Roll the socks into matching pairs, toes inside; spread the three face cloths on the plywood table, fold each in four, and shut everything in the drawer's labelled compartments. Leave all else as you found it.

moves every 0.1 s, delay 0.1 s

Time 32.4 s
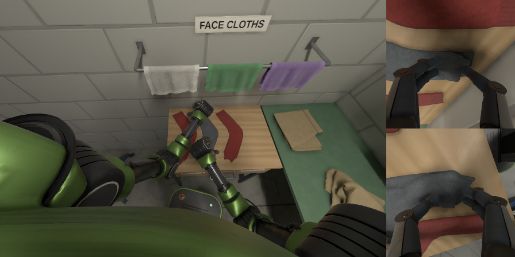C560 R516701321500600500454500411044t500469645i512530647m488530646e553657233 L511698386507598520457485589044t500531645i512470646m488470646e469649289 E514560

R497498494 L469487459515504489500
R498499495 L469489460512503487500
R498499496500499500500 L469490461508503486500
R499500496 L469491462505503485500
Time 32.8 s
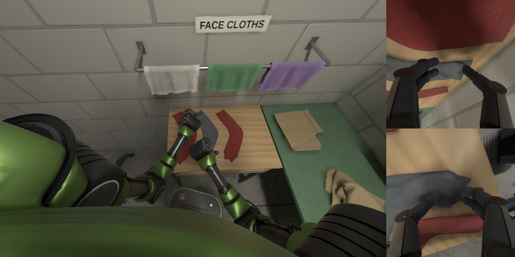C560 R515701319500600500456500410044t500469645i512530647m488530646e554657232 L501694374521591535458476588044t500531645i512470646m488470646e455656268 E514560

R499500496 L469492462504503484500
R499500496 L468493461503503484500
L467493460503503484500
R499500497 L466494460503503485500
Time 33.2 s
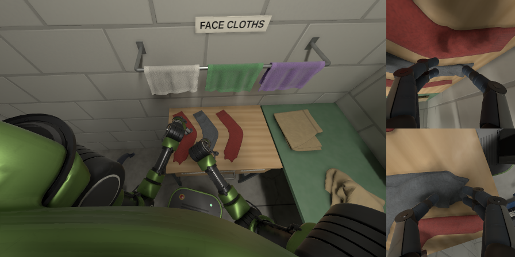C560 R515701318500600500456500410044t500469645i512530647m488530646e554657231 L492692363536585537457480588044t500531645i512470646m488470646e445657248 E514560

R499500497 L467495462503503486500
L470496465503502487500
R499500498 L475497471502501489500
L481498478502501491500
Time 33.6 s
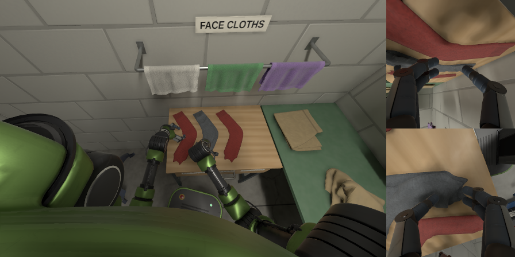C560 R515701318500600500456500410044t500469645i512530647m488530646e555657232 L480690350553576538457485589044t500531645i512470646m488470646e444653230 E514560

R500501499 L489499486
hold
hold
L499500499
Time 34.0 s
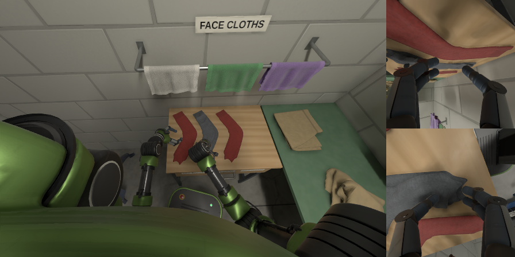C560 R514701318500600500456500410044t500469645i512530647m488530646e555657232 L476690346558572539457486589044t500531645i512470646m488470646e447650222 E514560

hold
hold
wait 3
L502499499
hold
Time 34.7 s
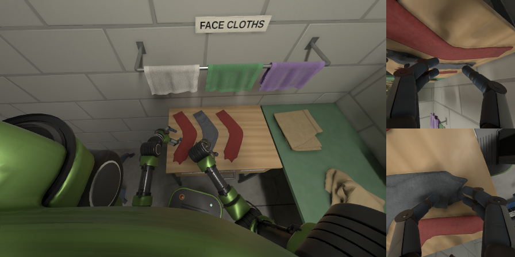C560 R514701318500600500456500410044t500469645i512530647m488530646e555657231 L476690346558572539457487589044t500531645i512470646m488470646e447650222 E514560

hold
hold
L500500499
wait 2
R500502499t500505500i500495500m500496500
R500504498500501500500
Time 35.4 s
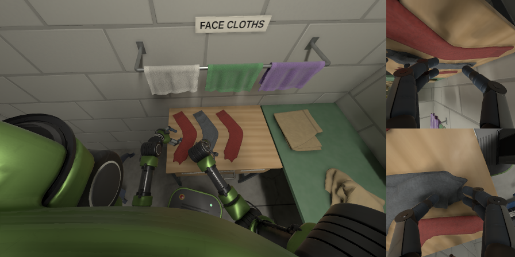C560 R514701318500600500456500410044t500469645i512530647m488530646e555657231 L476690345558572539457487589044t500531645i512470646m488470646e447650222 E514560

R501506498t500505500i500495500m500496500
R501507498t500504500i500496500m500496500
Rm500498500
Rt500509497i500493498m500493498
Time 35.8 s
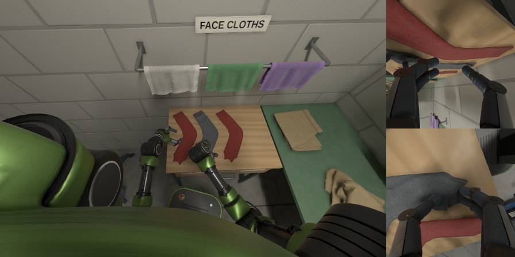C560 R515704318500600500455500410033t500475645i512524647m488525646e555657231 L476690345558572539457487589044t500531645i512470646m488470646e447650222 E514560

Rt500502500i500498500m500499500
R500500499t500507498i500494499m500495499
Rt500496501i500502501m500501501
hold
hold
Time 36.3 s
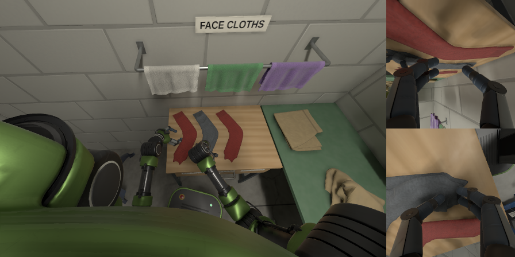C560 R515704317500600500455500410023t500481644i512519646m488521646e555657231 L476690345558572539457487589044t500531645i512470646m488470646e447650222 E514560

Rt500498501
R500501499i500501500
R500502499
R500503499
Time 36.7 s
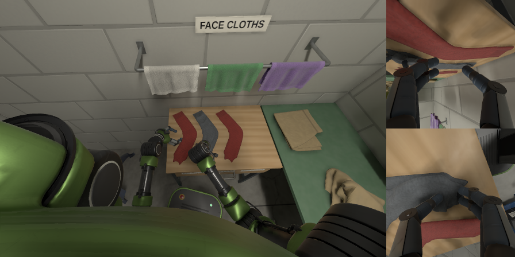C560 R514704317500600500455500410029t500476645i512522647m488523646e555657231 L476690345558572539457487589044t500531645i512470646m488470646e447650222 E514560

hold
R500502500
R500503500
hold
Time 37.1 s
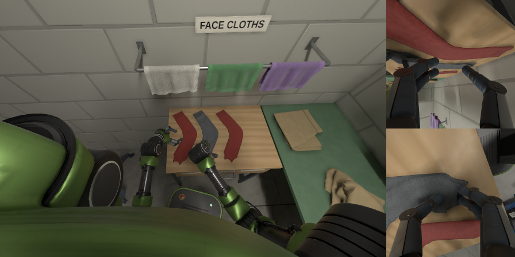C560 R514705317500600500455500410030t500476645i512523647m488523646e555657231 L476690345558572539457487589044t500531645i512470646m488470646e447650222 E514560

R501503499
R501503499
R501503499
Rt500499500
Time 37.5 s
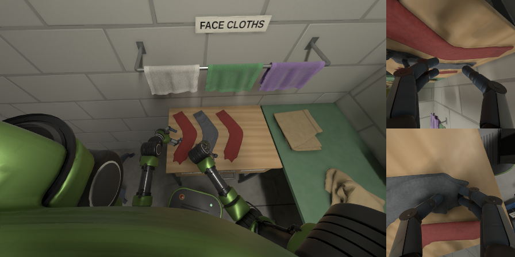C560 R514706318500600500455500410029t500477645i512523647m488523646e555657231 L476690345558572539457487589044t500531645i512470646m488470646e447650222 E514560

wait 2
Rt500503500i500495500m500496500
R501502500
R501503501m500496500
R502503502t500504500i500495500m500496500
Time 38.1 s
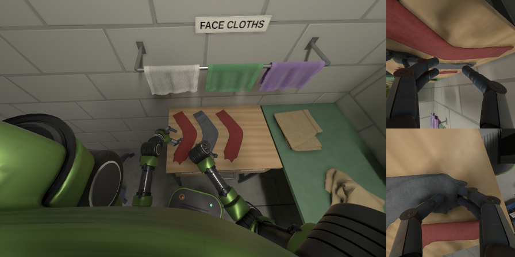C560 R515706318500600500455500410024t500478645i512519646m488520646e555657231 L476690346558572539457487589044t500531645i512470646m488470646e447650222 E514560

R502502502i500495500m500496500
R502502502t500503501m500496500
R502502502t500503501i500495500m500496500
R502502502t500503501i500495500m500496500
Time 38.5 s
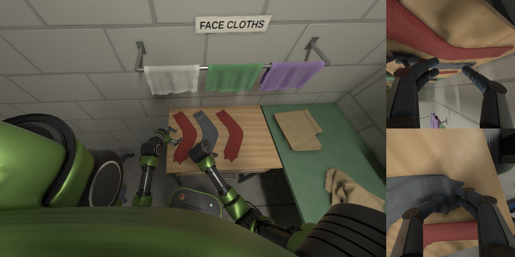C560 R515706319500600500455500411016t500483645i512515646m488516646e555657232 L476690346558572539457487589044t500531645i512470646m488470646e447650222 E514560

R502503502t500504500m500496500
R502503502t500504500i500495500m500496500
R502502502t500504500i500495500m500495500
Rt500503501i500495500m500495500
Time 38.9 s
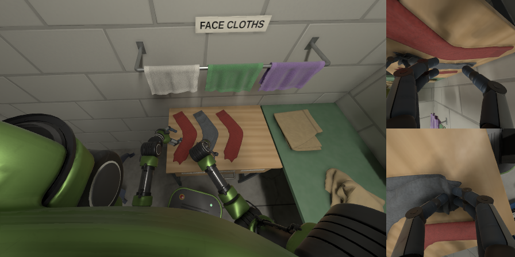C560 R516706320500600500455500410007t500487645i512510647m488512647e554657232 L476690346558572539457487589044t500531645i512470646m488470646e447650222 E514560

Rt500503501i500495500m500495500
R500503499t500504501i500495500m500494500
Rt500505500i500494500m500494500
R500503498t500500499i500494499m500493499
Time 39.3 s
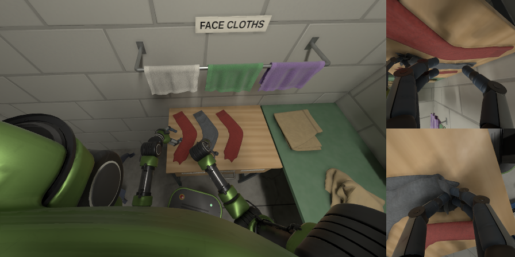C560 R516706321500600500455500410001t500490646i512507647m488509647e554657232 L476690346558572539457487589044t500531645i512470646m488470646e447650222 E514560

R500503498t500499499i500494499m500492498
Rt500509496i500493496m500492496
R501502499t500520491i500486492m500485492
Rt500528485i500480488m500479488
Rt500528484i500479488m500478488
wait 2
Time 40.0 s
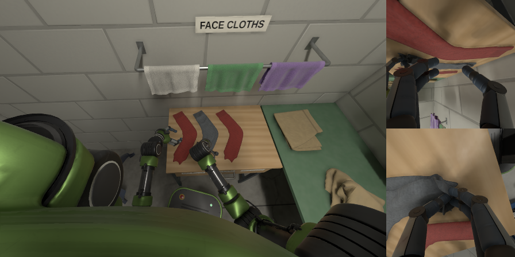C560 R516706320500600500455500410000t500492645i512504647m488504647e554657232 L476690345558572539457487589044t500531645i512470646m488470646e447650222 E514560

R500497499498500501500
R500495499495500503500
R501492500491500505500
R501489501489500506500
R501489502486500506500
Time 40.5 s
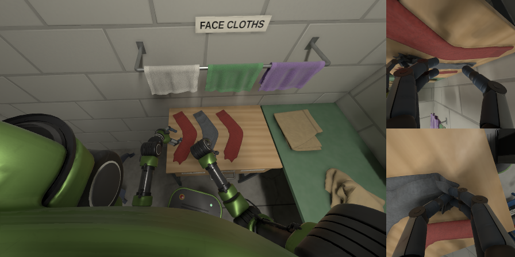C560 R516705320497600495455495411000t500492645i512504647m488504647e554657234 L476690345558572539457487589044t500531645i512470646m488470646e447650222 E514560

R501490502484500507500
R503492503483500508500
R503492504482500509500
R503493506482500509500
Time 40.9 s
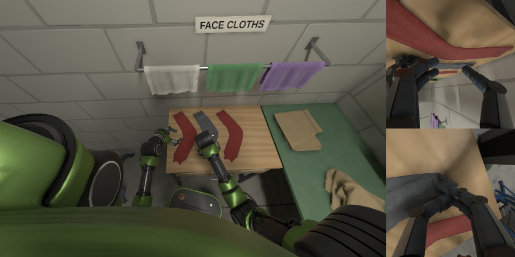C560 R516702321489597478457476413000t500492645i512504647m488504647e551656240 L476690345558572539457487589044t500531645i512470646m488470646e447650222 E514560

R503494506482500509500
R504497506483500508500
R504498506483500508500
R504500506482500508500
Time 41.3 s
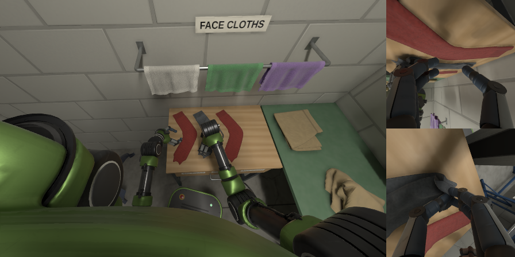C560 R517700322480590461460457419000t500492645i512504647m488504647e549655250 L476690345558572539457487589044t500531645i512470646m488470646e447650222 E514560

R504500506482500509500
R504501506482500509500
R504501506483500509500
R503501506484500508500
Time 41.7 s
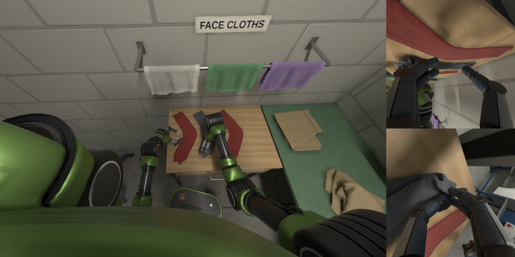C560 R518700324471576442466435432000t500492645i512504647m488504647e548651261 L476690345558572539457487589044t500531645i512470646m488470646e447650222 E514560

R503501505485500507500
R503501504488500506500
R502500503491500505500
R501500501
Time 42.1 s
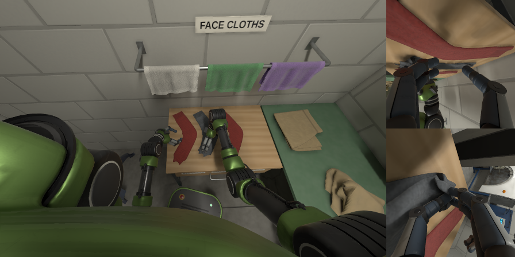C560 R519700326465561429472421445000t500492645i512504647m488504647e548647270 L476690345558572538457487589044t500531645i512470646m488470646e447650222 E514560

hold
hold
hold
hold
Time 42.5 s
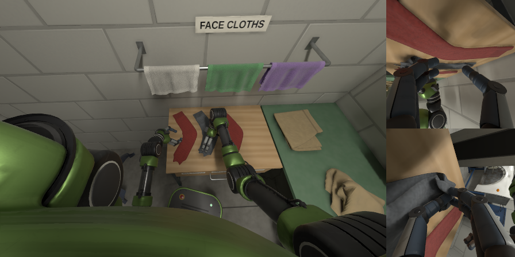C560 R519700326463557427475418449000t500492645i512504647m488504647e549646273 L476690345558572539457487589044t500531645i512470646m488470646e447650222 E514560

hold
R501500500
hold
R501500499
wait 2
R501500501498500500500
R502501502497500501500
R503502504495500502500
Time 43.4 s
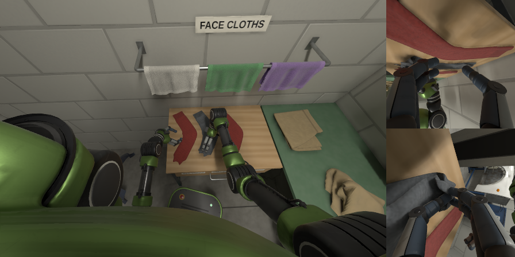C560 R519700326463557427475418449000t500492645i512504647m488504647e549646273 L476690345558572539457487589044t500531645i512470646m488470646e447650222 E514560

R503504505495500503500
R503505506495500502500
R503505505496500502500
R502505504
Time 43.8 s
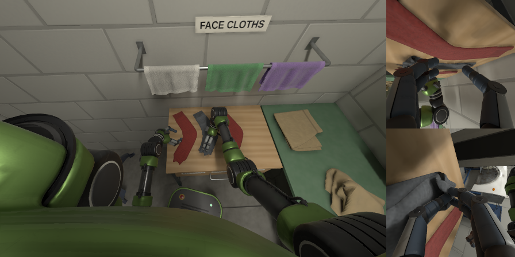C560 R520701328462552423477414454000t500492645i512504647m488504647e549643278 L476690345558572538457487589044t500531645i512470646m488470646e447650222 E514560

R502504503
R502504502
R502503502
R501502501
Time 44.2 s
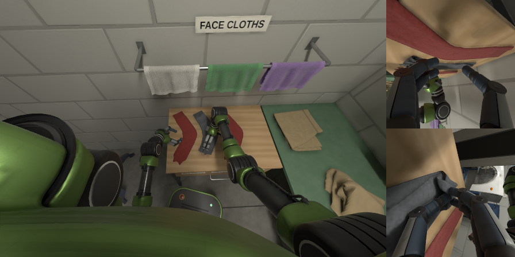C560 R521703329461549422478413456000t500492645i512504647m488504647e549641281 L476690345558572539457487589044t500531645i512470646m488470646e447650221 E514560

hold
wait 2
R500500498t500521487i500482490m500483490
R500499498t500507495i500497496m500497496
R500498497t500491500i500512499m500512499
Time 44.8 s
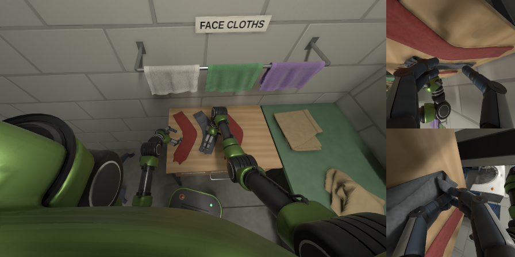C560 R521703330461550423477414455000t500492644i512504647m488504647e549641282 L476690345558572539457487589044t500531645i512470646m488470646e447650222 E514560

R500497497t500485501i500516500m500516500
R499497497t500483503i500517501m500517501
R499497497t500484502i500510501m500510501
R500498497t500488501i500504500m500504500
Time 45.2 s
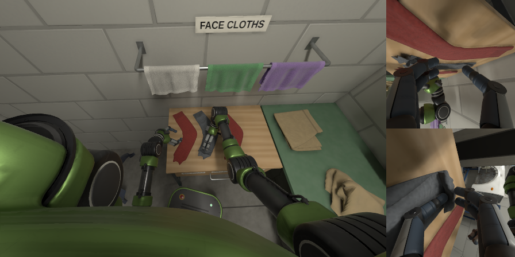C560 R521702330461550423477414455012t500486644i512515646m488515646e549642281 L476690345558572539457487589044t500531645i512470646m488470646e447650222 E514560

R500498497t500490500
R500498497i500499500m500499500
R500498497
Rt500496501
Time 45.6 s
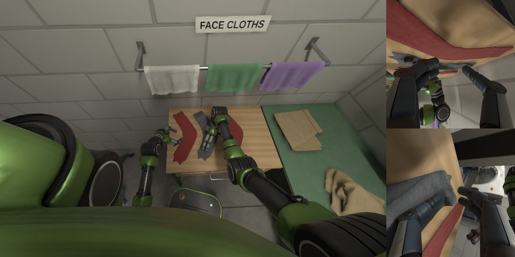C560 R520701329461550423477414455030t500475645i512522646m488522646e549642280 L476690345558572538457487589044t500531645i512470646m488470646e447650222 E514560

Rt500498501
R500500498t500499501
Rt500500501
Rt500501501
Rt500502501
hold
Rt500502500
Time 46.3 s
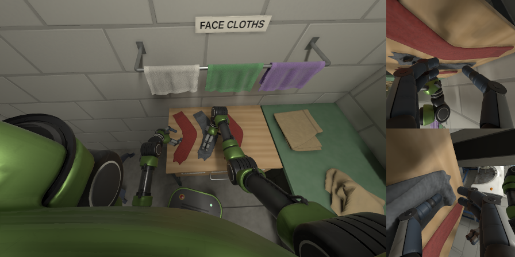C560 R520701329461550422478413455029t500474646i512521647m488521646e549642280 L476690345558572538457487589044t500531645i512470646m488470646e447650222 E514560

hold
Rt500502499
hold
Rt500503499i500499500
R500499499502500499500t500506500i500495500m500496500
R500499499505500497500t500505500
R500500499510500495500t500505500i500495500m500495500
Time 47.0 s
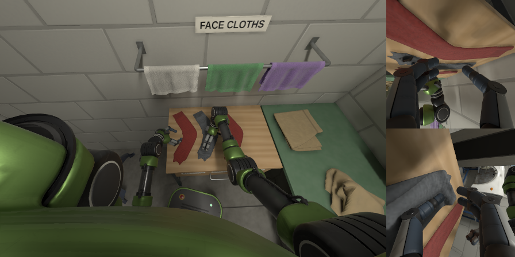C560 R520701328462551423477414455021t500481646i512519647m488520646e549642280 L476690345558572538457487589044t500531645i512470646m488470646e447650221 E514560

R500500499514500493500t500505500i500495500m500495500
R500500499517500492500i500496500m500495500
R500499499518499492500t500501500i500499500m500499500
R500500500518500492500t500506498i500495499m500496499
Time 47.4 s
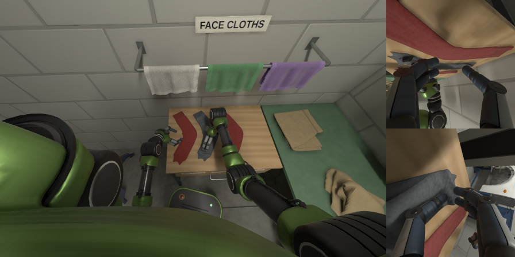C560 R520702329466565432470424442010t500486646i512514647m488514646e549646273 L476690345558572538457487589044t500531645i512470646m488470646e447650221 E514560

R500500500518500491500t500501500i500499500m500500501
R501501500519500491500t500504499i500497499m500497499
R501501500519500491500t500498501i500501500m500499500
R501502500519500491500m500499500
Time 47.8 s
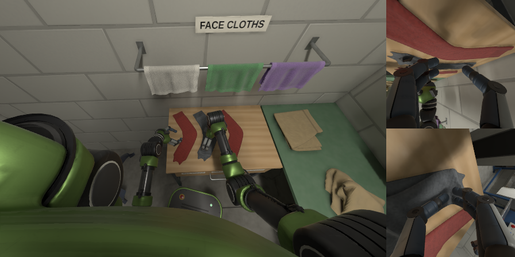C560 R521702330474581448464442427006t500489645i512511646m488512646e548651263 L476690345558572538457487589044t500531645i512470646m488470646e447650222 E514560

R501502501518500491500
R501503500518500491500
R500503499519500491500
R500503498519499491500
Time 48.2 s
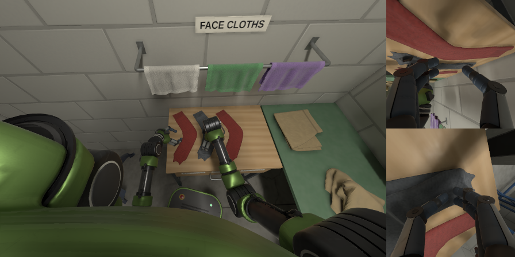C560 R521704331484593466458463417008t500487646i512512646m488512647e548654254 L476690345558572538457487589044t500531645i512470646m488470646e447650222 E514560

R499502497519499491500
R499501497518500492500
R499501497517500493500
R499501498514500494500
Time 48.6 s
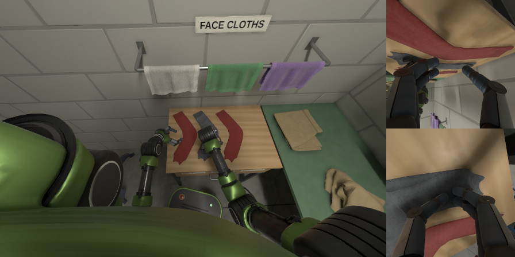C560 R521704331494599487456486411008t500487646i512512646m488512647e550656244 L476690345558572538457487589044t500531645i512470646m488470646e447650222 E514560

R499501498511500495500
R499501498507500496500
R500500498504500498500
hold
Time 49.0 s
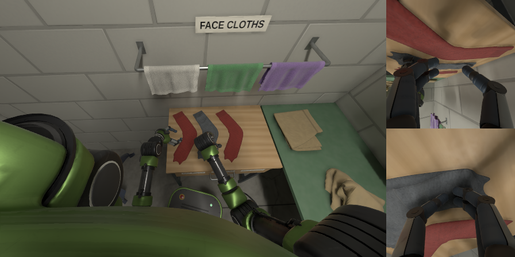C560 R521705331500600499455499411008t500487646i512512646m488512647e551657239 L476690345558572538457487589044t500531645i512470646m488470646e447650222 E514560

hold
Rt500499500m500501500
R500500498t500490500i500509500m500509500
R499500497t500483500i500517500m500517500
R499500496
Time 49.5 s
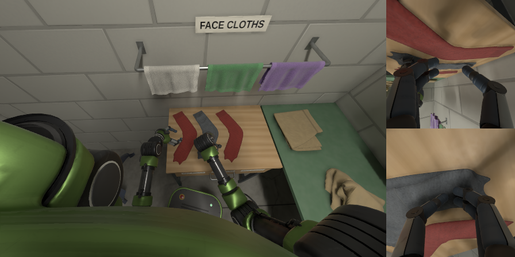C560 R521705330500600500456500410009t500487646i512512646m488512647e552657238 L476690345558572538457487589044t500531645i512470646m488470646e447650222 E514560

R498500495
R498500495t500496500
R498500495
R499500495
